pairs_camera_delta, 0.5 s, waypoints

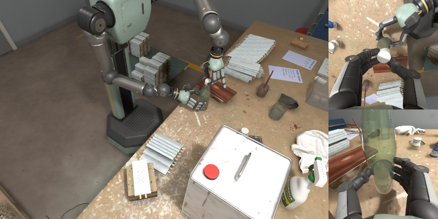R 218 -52 1191, 96 24 16, -8 76 -64, 47, tips 0 -34 144, 23 31 147, 0 30 146, -23 30 146. L 239 -156 1075, -1 65 76, -56 -63 53, 14, tips 0 17 144, 23 -16 146, 0 -14 146, -23 -84 143. Camera 938, 1 -65 -76

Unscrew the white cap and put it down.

R: position x=+0 y=+1 z=+0 rotation rx=-0.3 ry=+0.4 rz=-0.2 grip=-15 thumb thumb_x=+0 thumb_y=+27 thumb_z=-8 index index_x=+0 index_y=-18 index_z=-5 middle middle_x=+0 middle_y=-17 middle_z=-5 ring ring_x=+0 ring_y=-17 ring_z=-5 | L: position x=-3 y=-5 z=-1 rotation rx=+0.1 ry=-13.9 rz=-16.4 grip=-13 thumb thumb_x=+0 thumb_y=-28 thumb_z=-15 index index_x=+0 index_y=+27 index_z=-14 middle middle_x=+0 middle_y=+22 middle_z=-10 ring ring_x=+0 ring_y=-5 ring_z=-4
